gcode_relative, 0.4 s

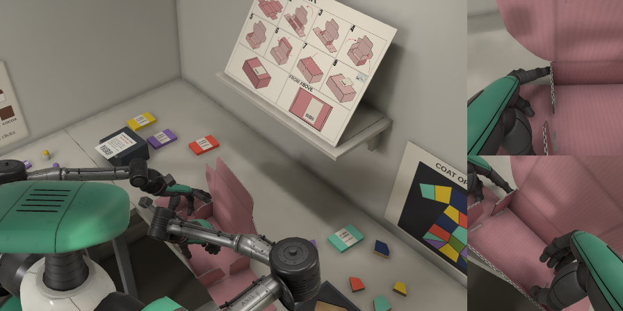R 408 3 894, -2 1 -100, 97 -25 -2, 38, tips 15 20 124, 21 73 125, 4 72 125, -12 72 121, -28 73 110. L 523 125 825, -18 -45 -87, -98 10 15, 96, tips -12 26 110, 58 -118 111, 4 -153 102, -11 -69 117, -38 -123 85. Base. Camera -201 -534 1972, 60 42 -68, 57 -82 0

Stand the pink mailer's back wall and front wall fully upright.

T1 G91 G1 X-22.1 Y11.3 Z6.2 A-1.3 B-4.3 C-3.8 S39.6
T1 M100 (little) 0.1 1.4 0.0
T2 M100 (ring) -2.7 4.3 -0.7
M100 (base) 0.0 -0.2 -0.1
